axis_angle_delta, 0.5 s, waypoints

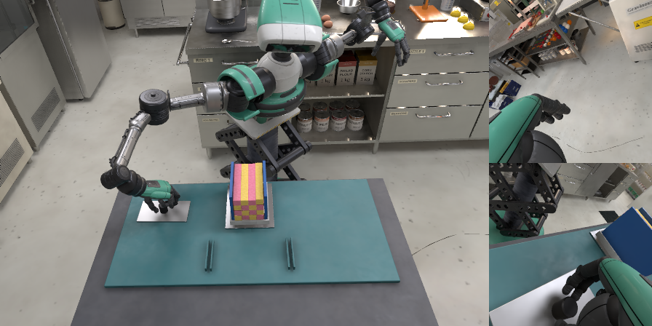R 195 -644 40, 0 0 -100, 20 98 0, 32, tips 15 23 124, 24 71 125, 6 71 125, -10 40 66, -22 40 59. L 337 312 249, 0 0 -100, -100 0 0, 96, tips 15 12 123, 21 -106 124, 4 -106 125, -13 -107 122, -28 -104 102. Base. Camera 1005 -956 933, -58 47 -66, 66 75 -5

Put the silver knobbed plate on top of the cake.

right position: 0.0 0.0 -0.1; gripper: 2.0; thumb: 0.0 0.2 0.0; index: 0.0 -0.8 0.0; middle: 0.0 -1.0 0.0; ring: 0.0 0.0 0.0; little: 0.0 0.0 -0.1
left position: 0.0 0.0 0.0
base: 0.0 0.0 0.0
